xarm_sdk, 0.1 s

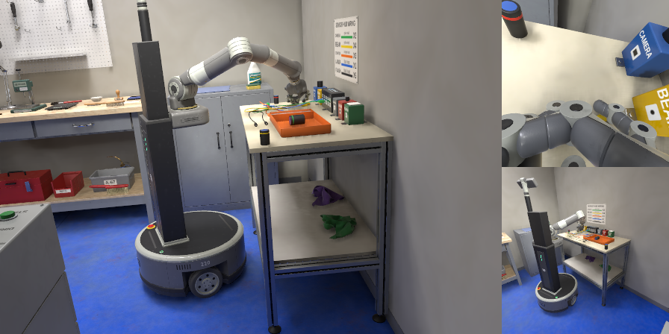R 739 37 889, 43 54 -73, 89 -38 24, 14, tips 0 -15 164, 30 -53 61, 0 22 178, -30 -54 60. Base. Camera -406 -2128 1274, 33 89 -30, 93 -37 -8
arm.set_servo_cartesian([738.6, 36.6, 889.1, 161.6, -40.1, 78.9])
arm.set_gripper_position(79)
arm.move_thumb(0.0, -15.2, 163.6)
arm.move_index(30.3, -52.8, 61.0)
arm.move_middle(0.0, 22.2, 177.8)
arm.move_ring(-30.3, -54.0, 59.6)
base.move(0.0, 0.0, 0.0)

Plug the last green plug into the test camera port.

arm.set_servo_cartesian([739.1, 37.9, 908.9, 161.7, -40.0, 78.9])
arm.set_gripper_position(82)
arm.move_thumb(0.0, -16.2, 165.6)
arm.move_index(30.3, -52.4, 60.0)
arm.move_middle(0.0, 22.2, 178.6)
arm.move_ring(-30.3, -53.5, 58.7)
